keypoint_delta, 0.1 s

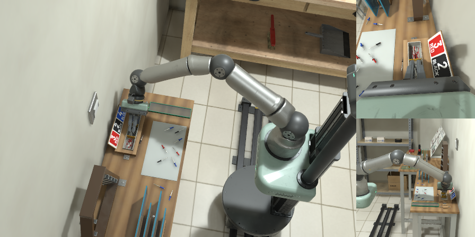R -105 1609 912, -12 71 -69, -99 0 17, 6. Camera 1659, 5 86 52, 100 -6 0

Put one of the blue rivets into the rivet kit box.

R526491458502501502493501504
